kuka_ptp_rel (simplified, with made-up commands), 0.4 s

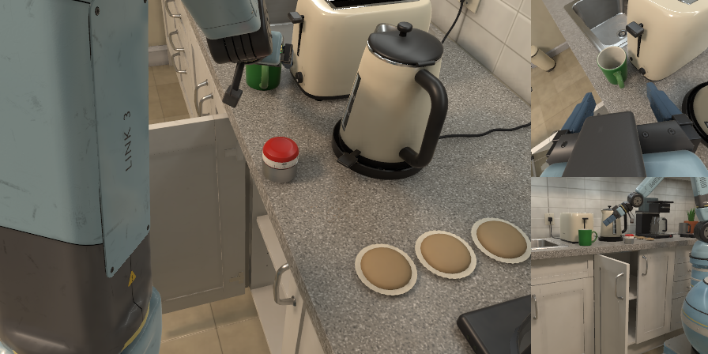R joints -57 9 2 129 -20 -10 16, 476 541 1045, 35 70 -62, 89 -45 0, 94. Camera 246 -204 1489, 23 68 -69, 96 -29 3

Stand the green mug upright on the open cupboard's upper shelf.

PTP_REL {A1 -1.77, A2 4.25, A3 -2.10, A4 2.13, A5 3.90, A6 -16.98, A7 -5.39}
